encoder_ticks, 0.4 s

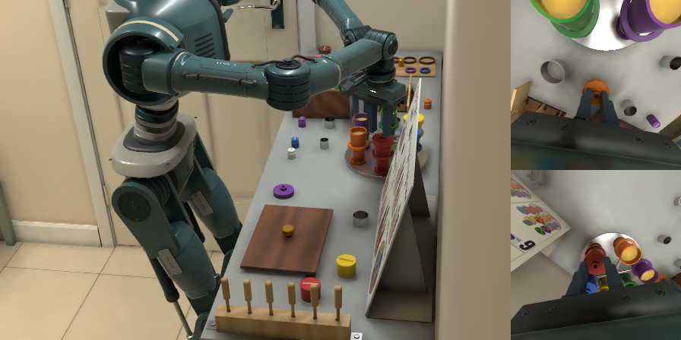R joints 88 12 -93 75 -91 85 5, 512 -15 125, 0 1 -100, -85 53 0, 29. L joints 83 48 -103 103 -99 74 -15, 445 217 42, 0 0 -100, -95 -32 0, 15. Torso joints 454. Base. Camera 643 -1635 1009, -22 83 -52, 97 21 -8
3046,2185,988,2901,1010,3021,2103,29,2990,2593,882,3218,921,2887,1881,15,454,0,0,2048

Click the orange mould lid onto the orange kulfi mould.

3070,2359,1001,3218,1022,3047,2335,29,3091,2592,935,3255,1019,3002,1961,0,458,0,0,2048
